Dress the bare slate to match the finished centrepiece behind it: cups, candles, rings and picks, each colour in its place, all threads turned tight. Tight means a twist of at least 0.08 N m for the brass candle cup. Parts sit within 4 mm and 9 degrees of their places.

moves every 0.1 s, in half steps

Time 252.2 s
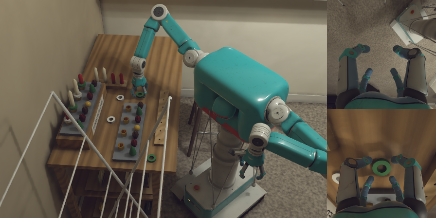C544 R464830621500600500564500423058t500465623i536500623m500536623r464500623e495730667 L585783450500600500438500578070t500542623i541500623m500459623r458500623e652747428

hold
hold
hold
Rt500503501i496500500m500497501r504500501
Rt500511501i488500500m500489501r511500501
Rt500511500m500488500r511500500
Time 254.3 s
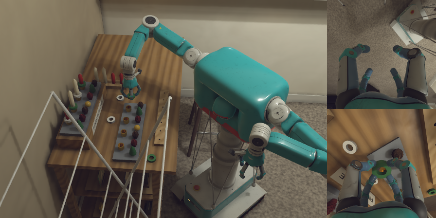C544 R453808591500600500514500401036t500476623i525500623m500525623r475500623e479743658 L585783450500600500437500578070t500542623i541500623m500459623r458500623e652747428

R481486448500530500500e462524457
R492496474
R499498493500504500500
hold
hold
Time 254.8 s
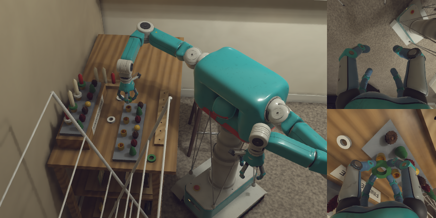C544 R451806584500600501500501400036t500476623i525500623m500525623r475500623e474746652 L585783450500600500437500578070t500542623i541500623m500459623r458500623e652747428

R497516501
R496534500
R497544501
R500546500
R502538501
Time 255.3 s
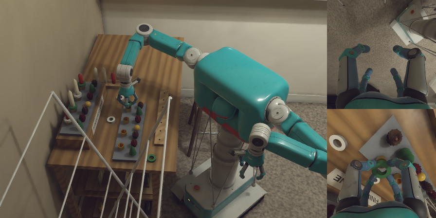C544 R450816584501600501500501400036t500476623i525500623m500525623r475500623e473750651 L585783450500600500438500578070t500542623i541500623m500459623r458500623e652747428

R500526500
R500512500
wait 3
Rt500505498i493499498m500493498r507499498
Rt500499500i499500500m500499500r501500500
Rt500499500i501500500m500501500r499500500
Rt500498500i503500500m500503500r497500500
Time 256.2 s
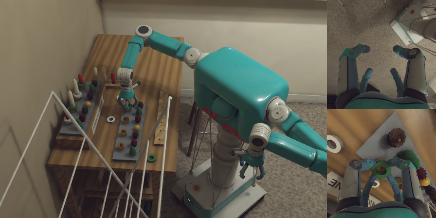C544 R450819583500600501500501400039t500474623i526500623m500526623r474500623e472751651 L585783450500600500438500578070t500542623i541500623m500459623r458500623e652747428

Rt500497500i504500500m500504500r496500500
Rt500492500i508500500m500508500r492500500
Rt500492500i508500500m500508500r492500500
hold
hold
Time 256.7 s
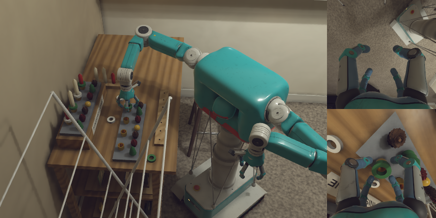C544 R450819583500600501500501400056t500465623i535500623m500535623r465500623e472751651 L585783450500600500438500578070t500542623i541500623m500459623r458500623e652747428

hold
R500486504
R498468510
R490454528
R478452554
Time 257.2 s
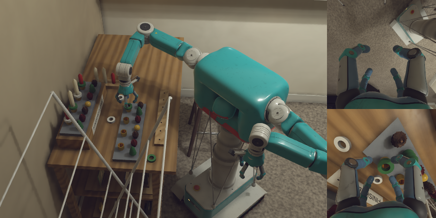C544 R448813588500600501500501400057t500465623i536500623m500536623r464500623e474748653 L585783450500600500437500578070t500542623i541500623m500459623r458500623e652747428

R466466577
R460490591
R459514593
R464536587499500502500
R473544567
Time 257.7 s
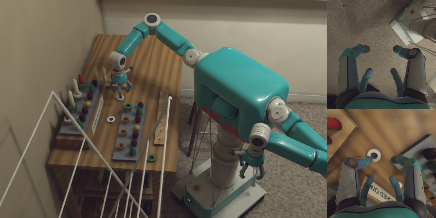C544 R438815611500600500500500400057t500465623i536500623m500536623r464500623e484740662 L585783450500600500438500578070t500542623i541500623m500459623r458500623e652747428

R482542540
R493530516
R498514504
hold
hold
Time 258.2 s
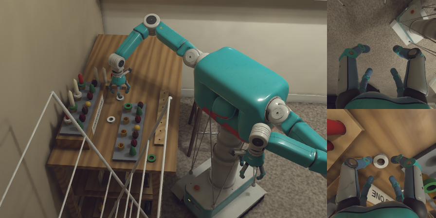C544 R436821614500600500500500400057t500465623i536500623m500536623r464500623e484741663 L585783450500600500437500578070t500542623i541500623m500459623r458500623e652747428

R499520502
R499542502498500499500
R499548502
R500540500
R500522500
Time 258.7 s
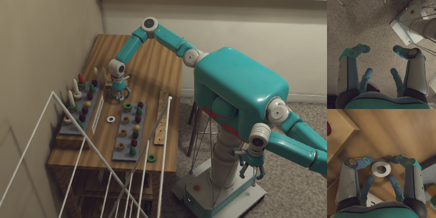C544 R436831614500600499500499400057t500465623i536500623m500536623r464500623e481745662 L585783450500600500438500578070t500542623i541500623m500459623r458500623e652747428

hold
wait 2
Rt500508500i492500500m500492500r509500500
Rt500504500i497500500m500497500r503500500
Rt500508498i488500497m500488497r512500497
Rt500505500i495500500m500495500r505500500
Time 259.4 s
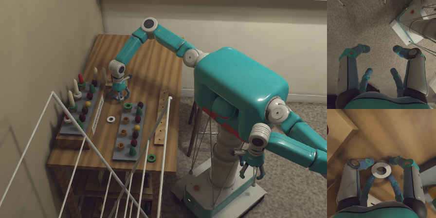C544 R436832615500600499500499400047t500470623i530500623m500530623r470500623e481746661 L585783450500600500437500578070t500542623i541500623m500459623r458500623e652747428

hold
Ri501500501m500498501r500500501
Rt500502499i496500499m500496499r504500499
Rt500509497i486500495m500486495r514500495
Rt500515493i477500489m500478489r523500489
